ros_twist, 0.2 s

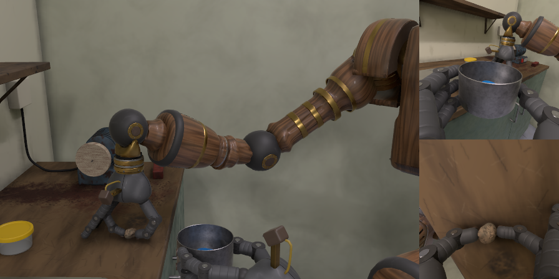R 653 -470 785, 7 2 -100, 50 -86 2, 22, tips 0 -22 128, 23 92 138, 0 17 131, -23 95 136. L 699 -182 888, 7 -100 3, -100 -7 0, 78, tips 0 47 145, 23 -47 146, 0 -48 146, -23 -39 146. Camera 1079 216 1228, -67 -69 -28, -72 69 -1

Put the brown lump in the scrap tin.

right_twist: {linear: {x: 0.001, y: 0.014, z: 0.063}, angular: {x: 0.02, y: -0.03, z: 0.00}}
right_gripper: {position: 0.007}
right_thumb: {thumb_x: 0.000, thumb_y: 0.000, thumb_z: 0.000}
right_index: {index_x: 0.000, index_y: 0.005, index_z: -0.002}
right_middle: {middle_x: 0.000, middle_y: 0.000, middle_z: 0.000}
right_ring: {ring_x: 0.000, ring_y: 0.000, ring_z: 0.000}
left_twist: {linear: {x: 0.000, y: 0.000, z: 0.000}, angular: {x: 0.00, y: 0.00, z: 0.00}}
left_gripper: {position: 0.062}
left_thumb: {thumb_x: 0.000, thumb_y: 0.000, thumb_z: 0.000}
left_index: {index_x: 0.000, index_y: 0.000, index_z: 0.000}
left_middle: {middle_x: 0.000, middle_y: 0.000, middle_z: 0.000}
left_ring: {ring_x: 0.000, ring_y: 0.000, ring_z: 0.000}
